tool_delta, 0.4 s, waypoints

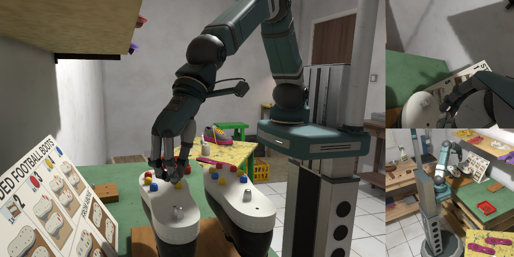R -30 168 456, 0 100 0, -59 0 -80, 8, tips 14 34 124, 24 57 125, 6 57 125. Base. Camera 409, 0 19 98, 100 -1 0

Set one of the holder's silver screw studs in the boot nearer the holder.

R501499505500500500492t500507498i499496499m500497499 B500500500
